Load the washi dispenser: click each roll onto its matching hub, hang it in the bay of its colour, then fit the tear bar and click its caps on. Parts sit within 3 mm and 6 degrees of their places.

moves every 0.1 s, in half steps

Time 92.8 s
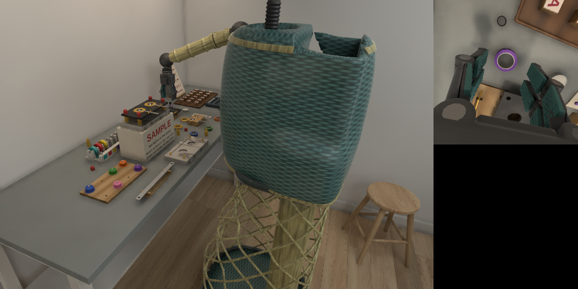C529 R425663693500600500594500466062e533558666

hold
hold
R500516497e493500500
R500534497
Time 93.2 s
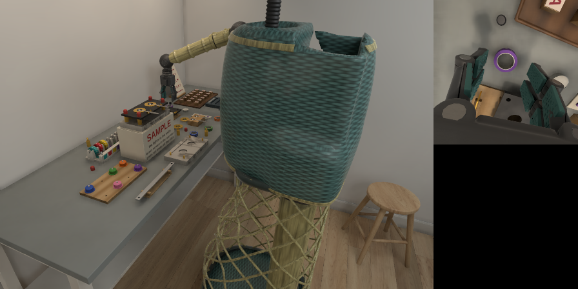C529 R425665693500600500594500466062e533558666

R498548499
R501556498
R500544500
R500530497
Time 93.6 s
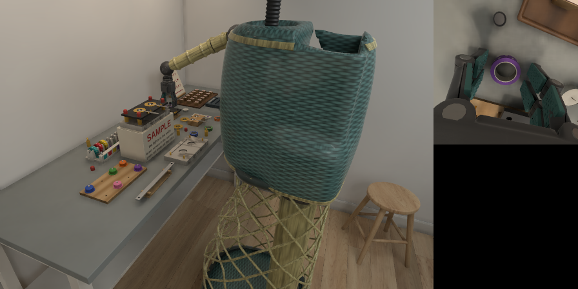C529 R425676693500600500594499466062e529562665

R500512497
hold
hold
R500498497500500500469
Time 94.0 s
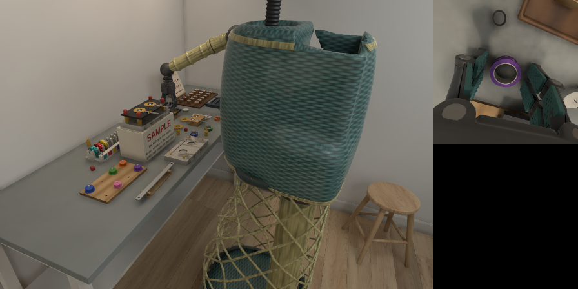C529 R425677693500600500594500466062e529563665

hold
hold
R500498500
hold
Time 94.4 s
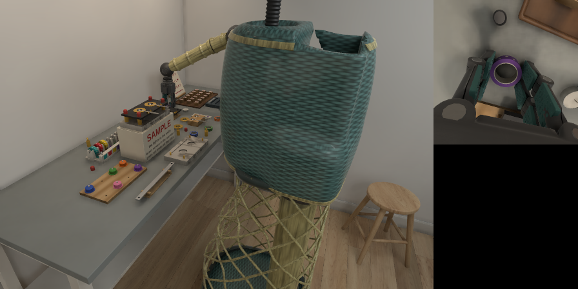C529 R425677693500600500594500466043e529563665

hold
hold
R500490497
R501482498
R508468499500498500500
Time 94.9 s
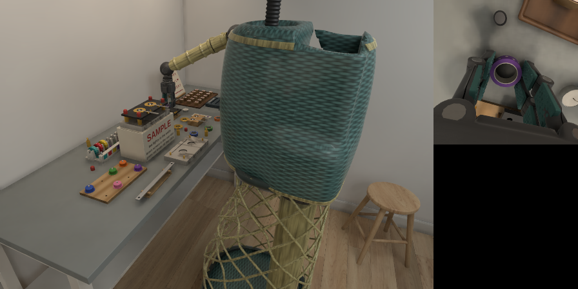C529 R425675693500600500594500466043e529562665

R516454495500496500500e535480506
R521438481500494500500e546478509
R526428464500492500500
R523424445500488500500
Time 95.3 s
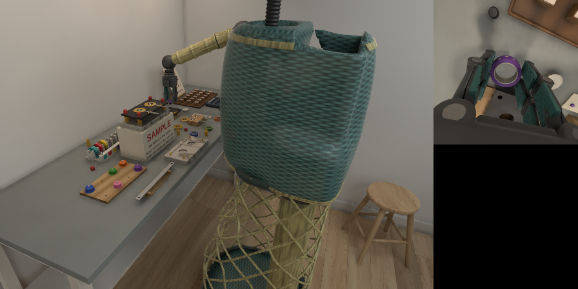C529 R429663689500600500596500471043e539556667

R517428429498488499500
R514432413498488499500
R511438407498488499500e527474500
R509442403498488499500e520482500
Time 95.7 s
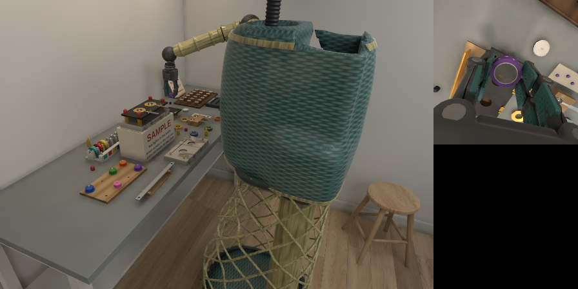C529 R432648672499600500598501480043e547549667

R506446400498490499500e511482498
R503448398498490499500e505476496
R504450396498488499500e496474495
R502448395500488497500e494476495
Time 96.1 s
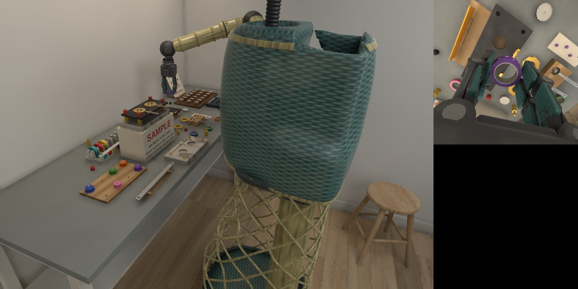C529 R434637650499600500599501488043e549544666

R502450395498490499500
R504454396498490499500
R502452395498488499500
R501452394498488499500e473470490
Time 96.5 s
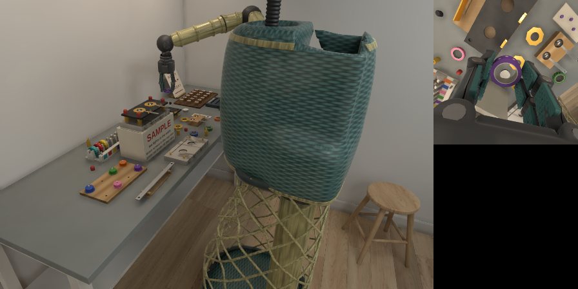C529 R434626628500600500600500496043e546538665

R501454394498490499500e467474488
R503458394498490499500e465472487
R503458394500488500500e460466483
R503462394500488500500e455464480
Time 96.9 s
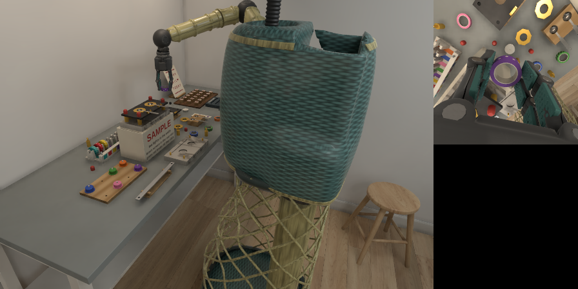C529 R435616605500600500600500504043e538531662

R503466391498488499500e448466477
R504472389498488499500e443466473
R502476388500488500500e438464470
R502484388500488500500e432468465
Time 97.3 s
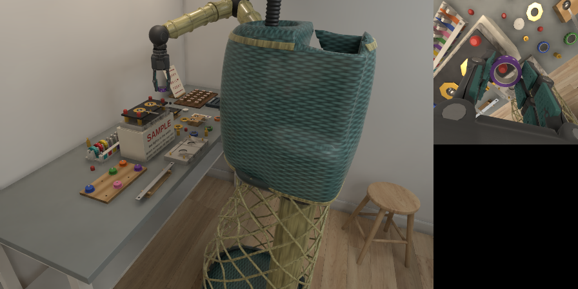C529 R435610581500600501599500513043e526523656

R504490386500488500500e427470461
R504496386500488500500e422472458
R502502388498488499500e418474453
R500510388498488499500e413480446
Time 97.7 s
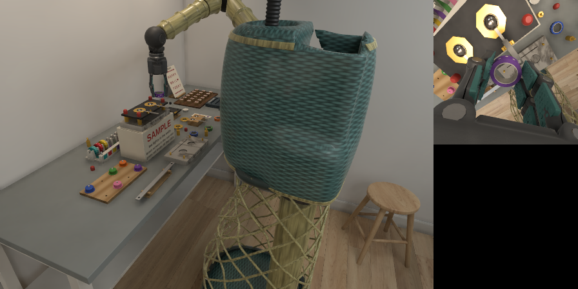C529 R436608557500600501597500522043e509516646

R500518388500488500500e409486441
R497528392500488500500e407494437
R491536397500488500500e407502434
R485548405499486502500e408512433
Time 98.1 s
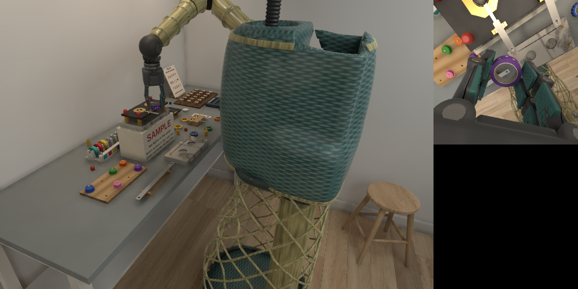C529 R435614533500600502595499531043e488514633

R482560413499486502500e411522435
R476572421499488502500e413536436
R469580430497488500500e419548438
R465588442497488500500e427556444
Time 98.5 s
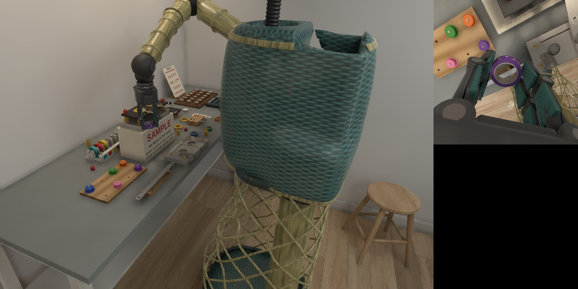C529 R430629516500600502591500541043e469521618

R463592453499490502500e433564449
R461592462499490502500e443564456
R462588470497490500500e452562460
R468576479497492500500e466554475
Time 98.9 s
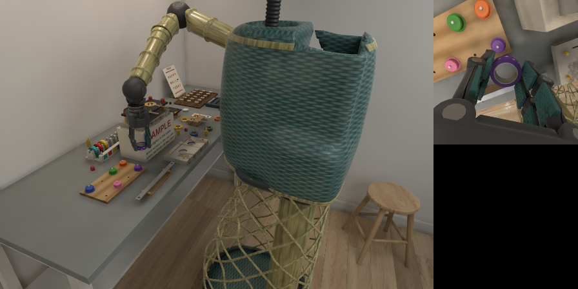C529 R422649507500600501588499548043e456534608

R475562487e474546478
R483546493500496500500e482534487
R488528496
R495514496
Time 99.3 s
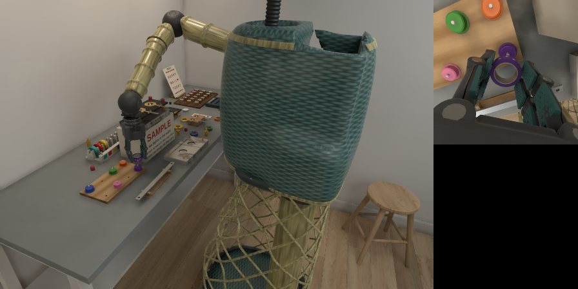C529 R418659505500600501586499551043e452542605

R498504499
hold
hold
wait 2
R502500501
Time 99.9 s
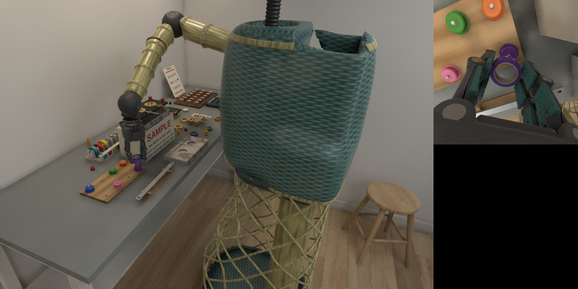C529 R418660505500600500586500551043e451542605

hold
hold
hold
R497516508
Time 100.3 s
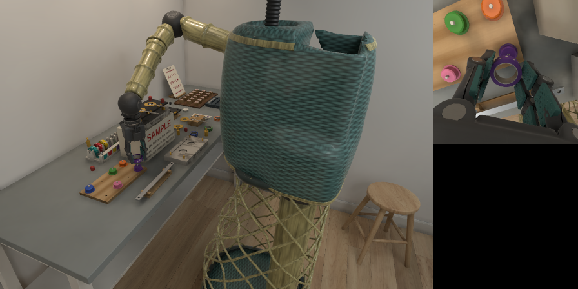C529 R418660505500600501586500551043e451542605

R494534515
R492540514e499530509
R494538508
R499532504
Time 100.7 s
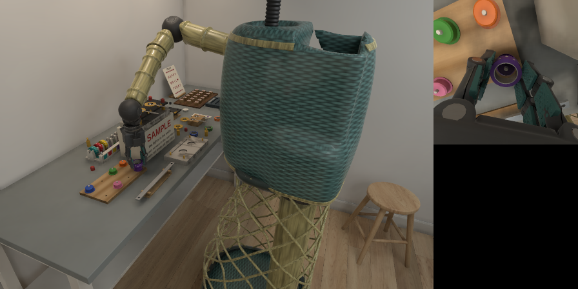C529 R417669508500600500586500551043e451548606

R500526500
R500526500
R500526500
R500524500e498522503
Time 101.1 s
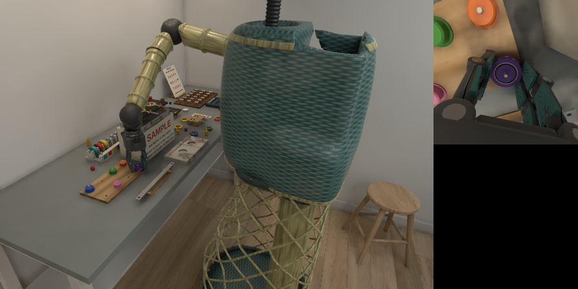C529 R417673508500600501586500551043e450550604

R500528500e498524503
R500530500498500499500e497520500
hold
hold
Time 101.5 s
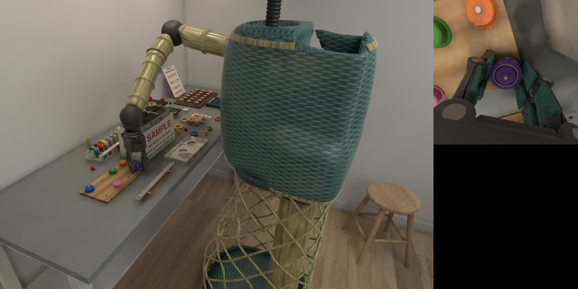C529 R417674508500600500586500551043e450552605

hold
R500510500
R500504500500500500512
R500502500
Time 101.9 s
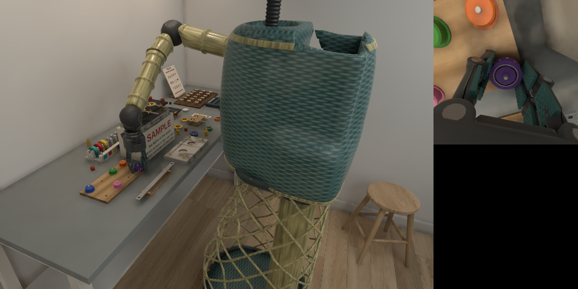C529 R417675508501600500586499551050e450552605

hold
hold
hold
R500500500503500502500
